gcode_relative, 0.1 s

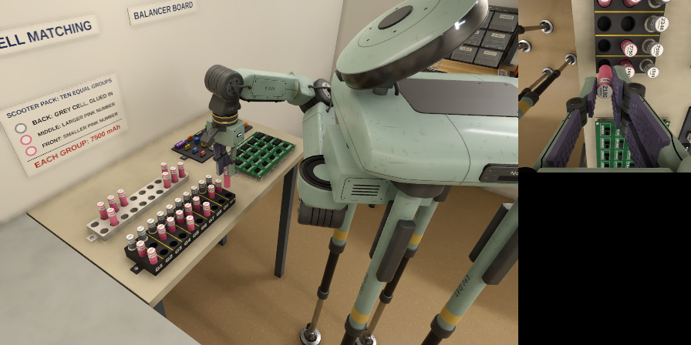R 472 -119 132, 0 0 -100, 84 -54 0, 16. Base. Camera 390 609 668, -1 -80 -60, -100 -2 4

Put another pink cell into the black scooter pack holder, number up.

G91 G1 X-0.4 Y0.0 Z-7.5 A0.0 B0.0 C0.0 S11.8
